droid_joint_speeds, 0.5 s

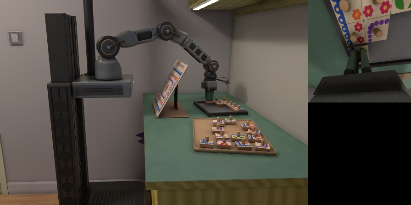R joints -13 69 61 0 50 6, 630 129 50, 0 0 -100, 12 -99 0, 11. Torso joints 587. Base. Camera 247 -1405 406, 4 97 -24, 100 -4 0

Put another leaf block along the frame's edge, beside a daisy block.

[-0.01, 0.06, -0.07, 0.00, 0.01, 0.01, 1.00, 0.000, 0.000, 0.000, -0.002]
